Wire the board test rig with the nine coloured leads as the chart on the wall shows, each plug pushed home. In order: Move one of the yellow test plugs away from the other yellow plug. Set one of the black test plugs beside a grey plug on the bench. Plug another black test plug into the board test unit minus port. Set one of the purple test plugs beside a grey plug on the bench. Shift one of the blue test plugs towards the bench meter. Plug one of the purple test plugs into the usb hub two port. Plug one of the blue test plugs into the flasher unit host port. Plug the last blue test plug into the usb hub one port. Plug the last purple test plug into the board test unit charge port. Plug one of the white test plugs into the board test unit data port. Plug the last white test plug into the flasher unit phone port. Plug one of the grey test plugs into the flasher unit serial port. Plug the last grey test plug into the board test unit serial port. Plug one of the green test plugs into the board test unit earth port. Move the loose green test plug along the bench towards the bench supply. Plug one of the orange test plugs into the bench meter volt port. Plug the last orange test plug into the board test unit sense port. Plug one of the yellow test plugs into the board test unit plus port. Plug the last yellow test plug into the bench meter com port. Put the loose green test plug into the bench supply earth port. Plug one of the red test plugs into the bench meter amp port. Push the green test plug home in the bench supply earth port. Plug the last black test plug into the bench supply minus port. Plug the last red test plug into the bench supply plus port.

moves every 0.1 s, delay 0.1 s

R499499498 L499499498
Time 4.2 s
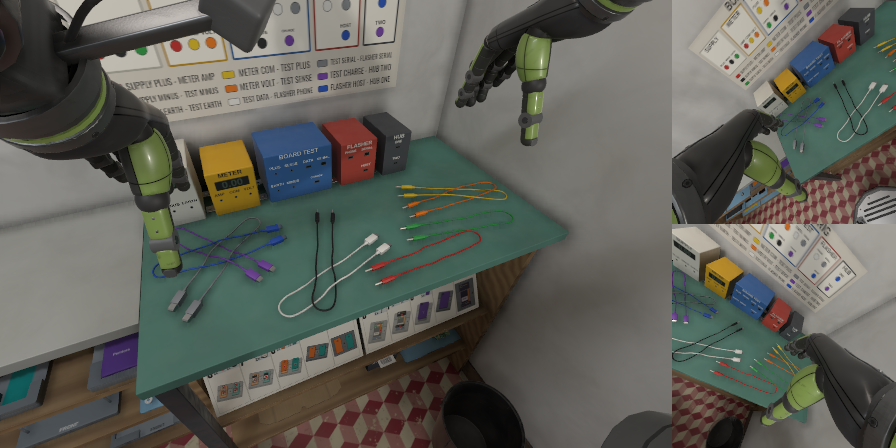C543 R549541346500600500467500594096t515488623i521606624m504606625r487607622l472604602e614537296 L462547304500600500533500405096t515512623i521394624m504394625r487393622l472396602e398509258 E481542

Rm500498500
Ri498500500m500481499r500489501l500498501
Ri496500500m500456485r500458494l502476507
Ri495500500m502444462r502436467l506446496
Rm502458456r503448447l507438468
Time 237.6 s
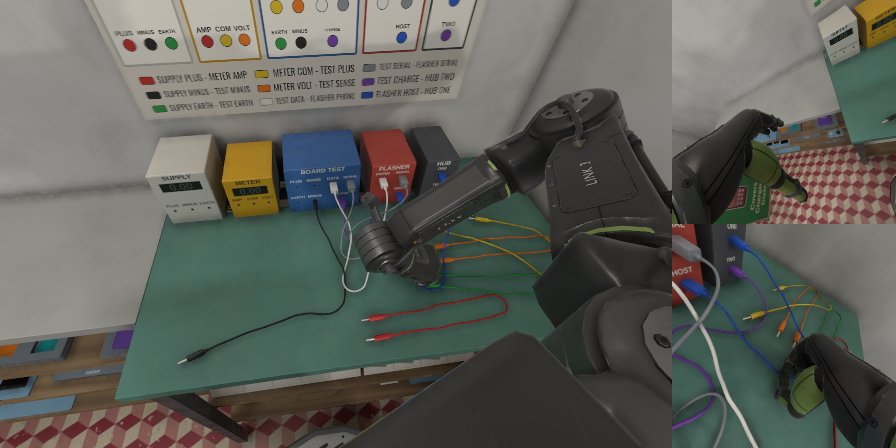C550 R538645341495598520597500523000t518537605i519551606m506544570r491540562l479540556e576557335 L391579257500600500550500413096t515512623i521394624m504394625r487393622l472396602e383553166 E471550

R500485500t500505498i501495498m500500497r500500497l500500498
R500488499t500506498m500500497l500501498
R501493499m500500497r499501498l500501498
Rl500501498
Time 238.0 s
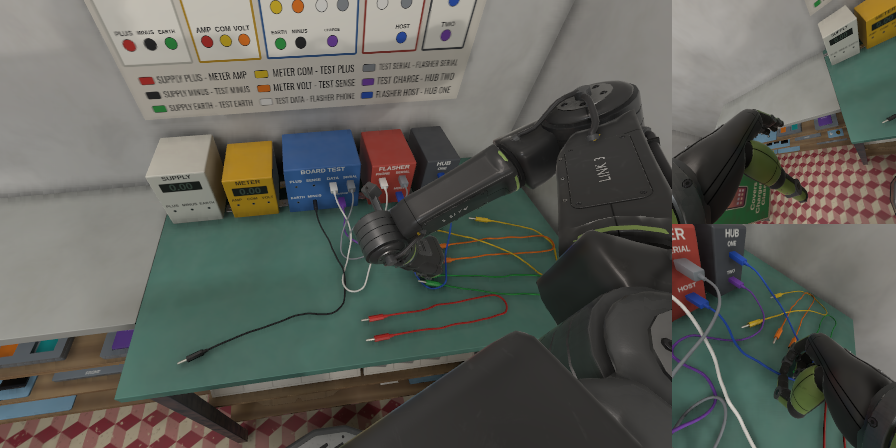C550 R538639341495598520597500523000t518537606i520550608m506544566r491540559l479540553e579554334 L391579257500600500550500413096t515512623i521394624m504394625r487393622l472396602e383553166 E471550

Rm500501498r500501499
Ri501494496r500501499l500501499
Rm500501499l500501499
Rr500501499
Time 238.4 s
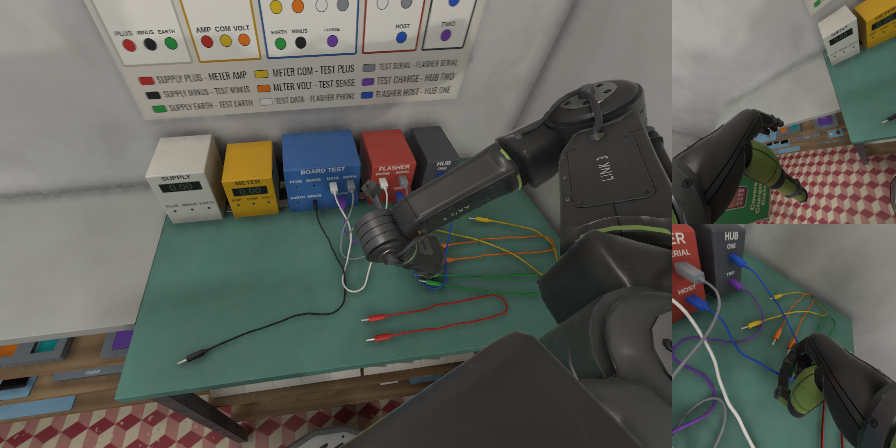C550 R538639341495598520597500523000t518537606i521550608m506545563r490541557l478541551e579554334 L391579257500600500550500413096t515512623i521394624m504394625r487393622l472396602e383553166 E471549

Rr500501499
Rr500502499
R499496501500501500500
R495487504500506500500
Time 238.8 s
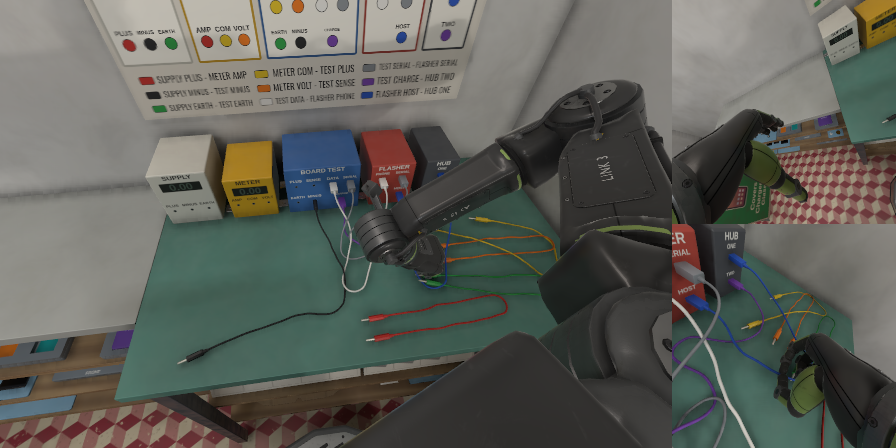C550 R538639341495598520597500523000t519537606i522550608m506545563r490543556l478542551e579554334 L391579257500600500550500413096t515512623i521394624m504394625r487393622l472396602e383553166 E471549

R488483507500511500500
R476496508500516500500
R471512507500517500500
R481523503500514500500t500507497e469512509
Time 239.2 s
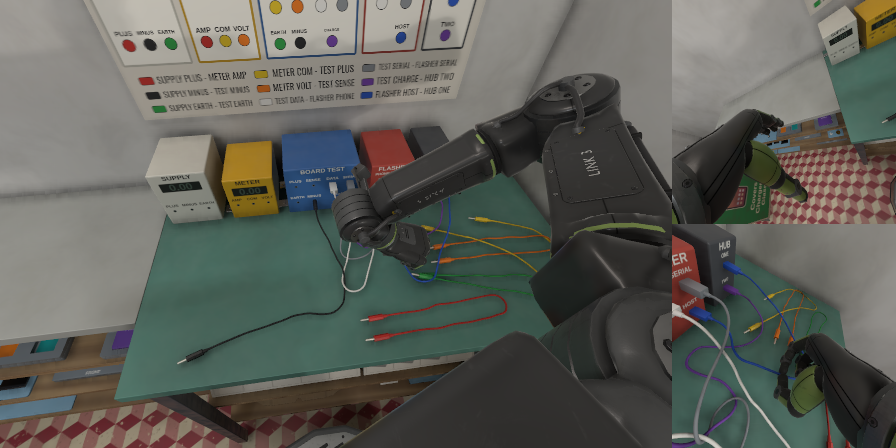C550 R531636344499598521600500504000t519537606i522550608m506545563r490543556l478542551e572553336 L391579257500600500550500413096t515512623i521394624m504394625r487393622l472396602e383553166 E471550

R494525500500510501500t500509496i499492495e482511504
R501517499t500509495e494511500
R503507499t500508496i500493495e499507499
R502502499500500500500t500506497i500494496e500502500
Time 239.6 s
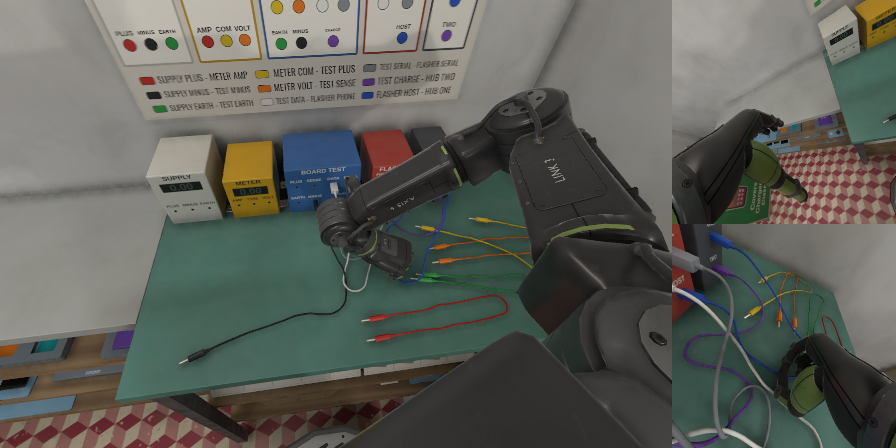C550 R528645344502598520600500492000t518538607i521550608m506545563r490543556l478542551e564559339 L391579257500600500550500413096t515512623i521394624m504394625r487393622l472396602e384554165 E471549

Re500502500
hold
hold
hold
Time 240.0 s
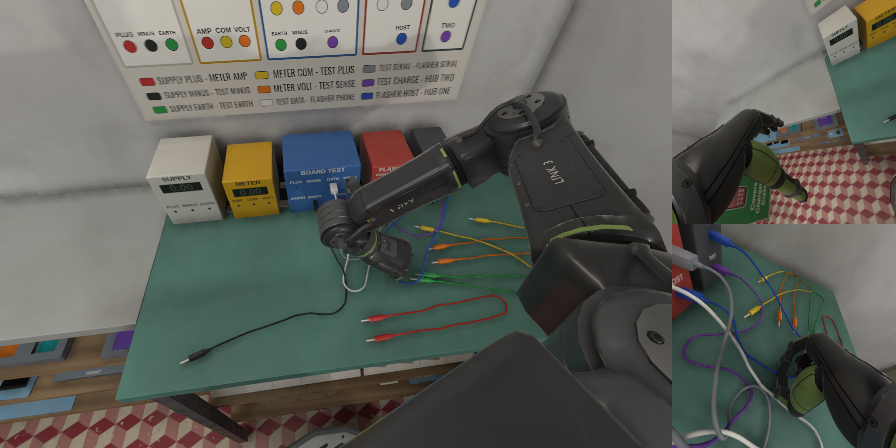C550 R528645345502598520600500492000t519537607i522550608m506545563r490543556l478542551e564560339 L391579257500600500550500413096t515512623i521394624m504394625r487393622l472396602e384553165 E471549

hold
hold
Rt499505497i498495496
Rt498498499i497503498m500499504r499500503l501499503
Rt498490500i497514500m500498508r500496505l501497505
